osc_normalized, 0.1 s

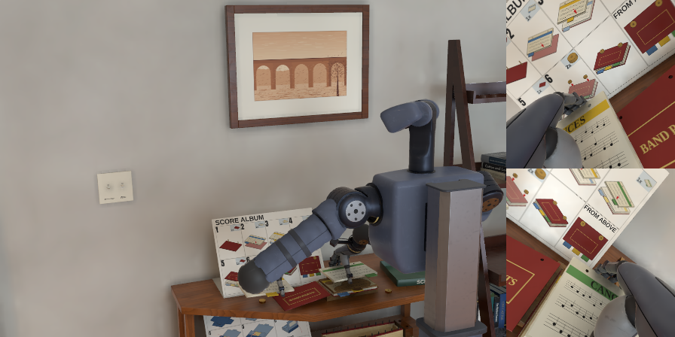R 442 71 78, 6 5 -100, 100 5 6, 96, tips 15 -23 117, 21 116 119, 5 114 121, -12 115 116, -28 106 101. L 455 326 64, 8 4 -100, -99 -5 -9, 96, tips 16 27 114, 22 -114 120, 4 -113 122, -12 -114 117, -28 -106 101. Base. Camera -1315 901 886, 94 -27 -20, -28 -96 -3

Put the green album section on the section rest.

[0.001, -0.061, 0.002, 0.010, -0.012, 0.090, -1.00, 0.000, 0.000, 0.000, 0.000, 0.000, 0.000, 0.000, 0.000, 0.000, 0.000, 0.000, 0.000, 0.000, 0.000, 0.000, 0.000, 0.000, 0.000, 0.000, 0.000, 0.000, -1.00, 0.000, 0.000, 0.000, 0.000, 0.000, 0.000, 0.000, 0.000, 0.000, 0.000, 0.000, 0.000, 0.000, 0.000, 0.000, 0.000, 0.000, 0.000]
